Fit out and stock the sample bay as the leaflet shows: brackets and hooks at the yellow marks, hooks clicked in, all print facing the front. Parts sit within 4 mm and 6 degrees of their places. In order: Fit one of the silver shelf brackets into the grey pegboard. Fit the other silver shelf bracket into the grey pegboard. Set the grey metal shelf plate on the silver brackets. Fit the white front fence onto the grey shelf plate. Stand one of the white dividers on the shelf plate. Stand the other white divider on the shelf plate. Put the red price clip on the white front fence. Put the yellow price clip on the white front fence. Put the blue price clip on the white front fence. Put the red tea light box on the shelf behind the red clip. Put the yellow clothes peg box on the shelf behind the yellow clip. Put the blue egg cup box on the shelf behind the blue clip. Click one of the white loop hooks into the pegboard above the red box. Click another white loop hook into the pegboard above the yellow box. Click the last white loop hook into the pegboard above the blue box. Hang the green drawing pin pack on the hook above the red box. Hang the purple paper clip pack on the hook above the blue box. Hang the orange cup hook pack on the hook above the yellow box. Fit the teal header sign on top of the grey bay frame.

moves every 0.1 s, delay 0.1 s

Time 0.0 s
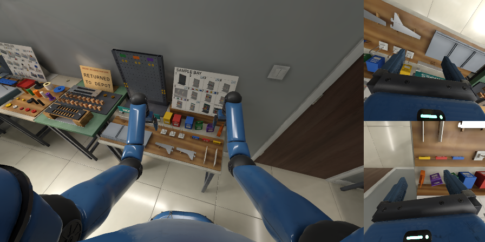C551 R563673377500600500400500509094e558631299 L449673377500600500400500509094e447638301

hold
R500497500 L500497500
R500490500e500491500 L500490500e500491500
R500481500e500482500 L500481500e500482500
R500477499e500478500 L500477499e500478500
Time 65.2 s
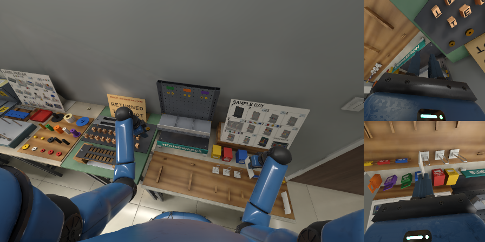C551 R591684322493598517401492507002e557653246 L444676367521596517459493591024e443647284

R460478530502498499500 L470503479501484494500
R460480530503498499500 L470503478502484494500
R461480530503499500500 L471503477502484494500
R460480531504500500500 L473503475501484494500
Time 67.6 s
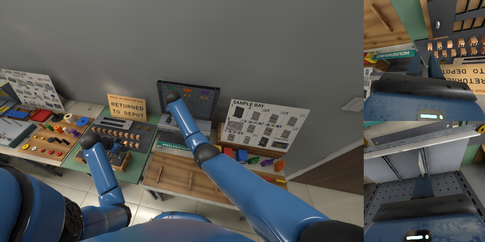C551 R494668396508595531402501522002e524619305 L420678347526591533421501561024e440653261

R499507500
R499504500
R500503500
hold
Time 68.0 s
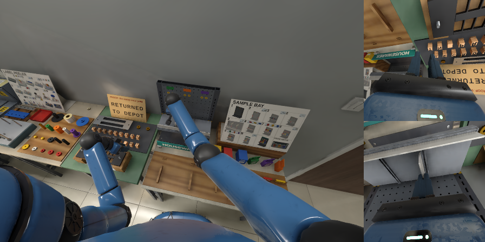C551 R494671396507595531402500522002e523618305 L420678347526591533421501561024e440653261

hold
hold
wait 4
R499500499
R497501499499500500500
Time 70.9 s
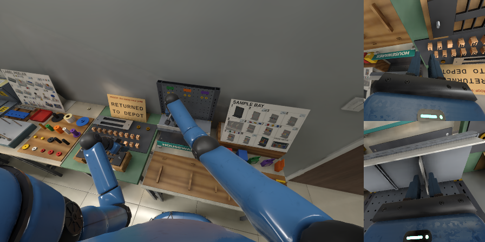C551 R492676396506597524402501522024e522612309 L420678347526591533421501561024e440653261

hold
hold
hold
R500487500
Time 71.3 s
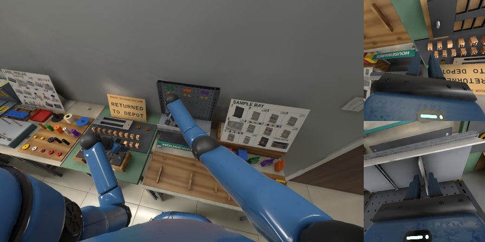C551 R492676396506597524402501522024e522612310 L420678347526591533421501561024e440653261

R502475500
R514473499
R528479497500500501500
R541489495
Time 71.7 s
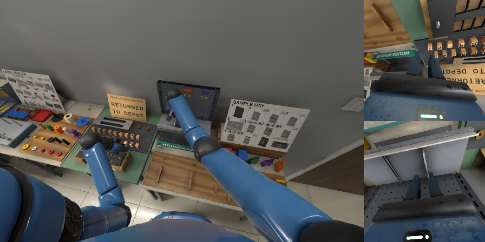C551 R494668396506597524402500522024e523614309 L420678347526591533421501561024e440653261

R549499493
R551505490499499500500
R550507487
R549508485499499500500
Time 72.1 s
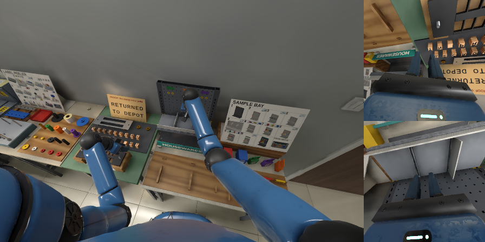C551 R516666391504597524402499520024e534625303 L420678347526591533421501561024e440653261

R548508482
R547508480499499500500
R547509479499498500500
R546509477
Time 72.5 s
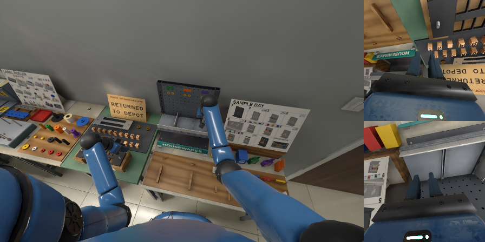C551 R535669384503597523402499519024e545634295 L420678347526591533421501561024e440653261

R545510476500499500500
R543511475499499500500
R542511473499498500500
R542512473499498500500
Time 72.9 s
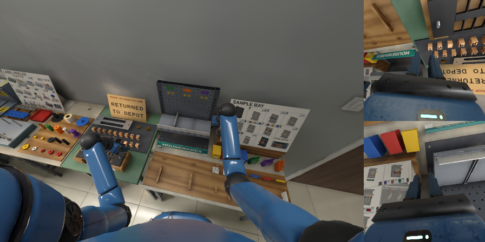C551 R557674372502598522401498516024e553642285 L420678347526591533421501561024e440653261

R542514474498499500500
R542516474498499500500
R541517474498499501500
R540518474498499501500
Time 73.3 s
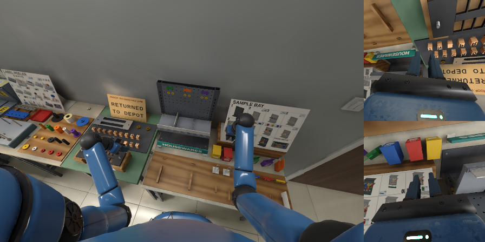C551 R573680362501598520401498514024e560646275 L420678347526591533421501561024e440653261

R540520474498499501500
R540521474498499501500
R539522475499499501500
R538522474499500501500
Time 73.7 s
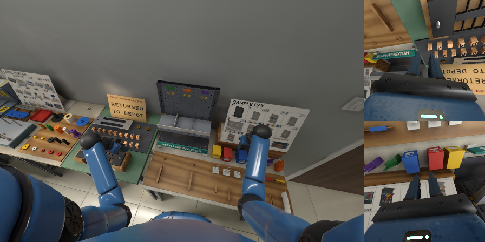C551 R593690348498598518401496512024e564649267 L420678347526591533421501561024e440653261

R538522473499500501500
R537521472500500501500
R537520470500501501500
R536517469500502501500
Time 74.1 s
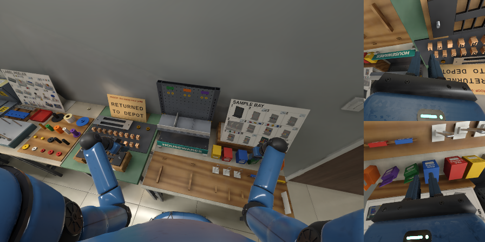C551 R609700336495598517401493512024e567650261 L420678347526591533421501561024e440653261

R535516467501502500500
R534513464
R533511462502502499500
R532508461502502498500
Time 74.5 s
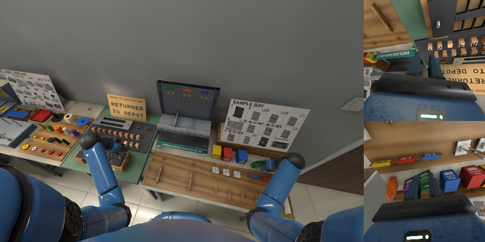C551 R624706321495598519401492514024e569651256 L420678347526591533421501561024e440653261

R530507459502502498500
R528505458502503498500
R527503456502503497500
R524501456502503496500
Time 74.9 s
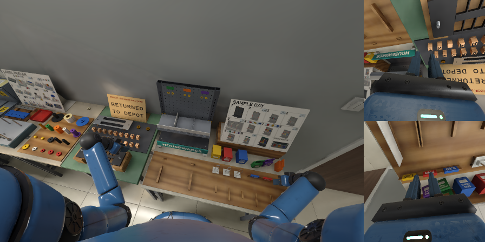C551 R637709302498597523402494518024e569652250 L420678347526591533421501561024e440653261

R520501458502503496500
R515500467501502497500
R509500478500501498500
R505500487
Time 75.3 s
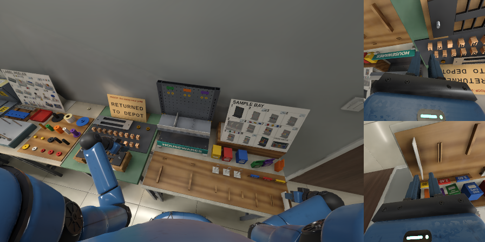C551 R645709287503597526402498521024e567652245 L420678347526591533421501561024e440653262

R503500492500501499500
R502499496
R501500497
hold
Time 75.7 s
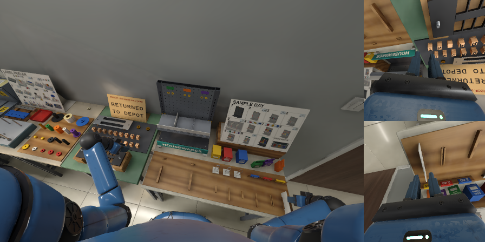C551 R646709283505596526402499522024e567652244 L420678347526591533421501561024e440653261

R500499499
hold
hold
R500500500
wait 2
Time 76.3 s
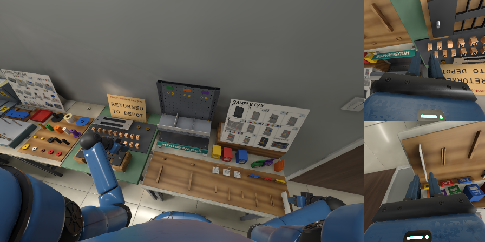C551 R646709282505597526402499522024e567652244 L420678347526591533421501561024e440653261

R499514499500500499500
R497527498
R497527498
R499520499
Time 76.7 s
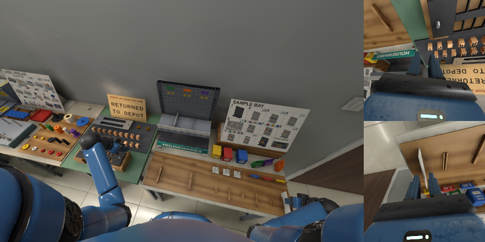C551 R645717282505597526402500522024e566653244 L420678347526591533421501561024e440653261

R500510500
R500503500
hold
hold
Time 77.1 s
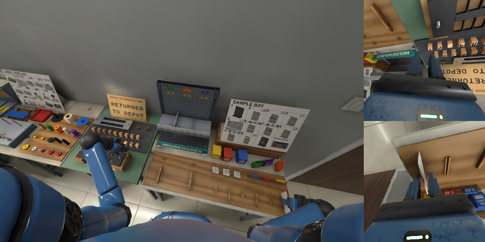C551 R645721282506596526402500522024e566652244 L420678347526591533421501561024e440653261

R500499500500500500476
hold
hold
hold
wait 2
